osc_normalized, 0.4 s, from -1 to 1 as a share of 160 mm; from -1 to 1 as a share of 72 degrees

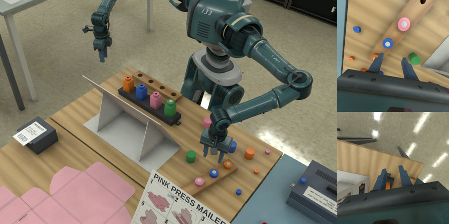R 478 -253 997, 0 2 -100, -64 -77 -1, 33. L 320 484 954, 0 0 -100, 56 -83 0, 50. Base. Camera 934 1147 2050, -37 -61 -70, -88 48 4

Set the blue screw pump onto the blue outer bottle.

[0.000, 0.000, 0.000, 0.000, 0.000, 0.000, 0.40, 0.000, 0.169, -0.147, 0.004, 0.001, 0.158, 0.09, 0.000, 0.000, 0.000]
